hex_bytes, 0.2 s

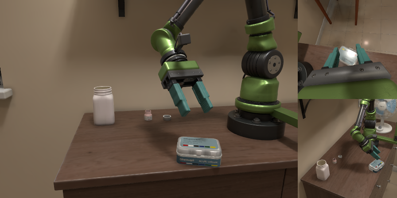R 107 144 490, 30 71 -64, -90 0 -43, 53. Camera 278, 0 24 97, 100 1 0

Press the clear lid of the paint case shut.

86080672D7F87F9801269
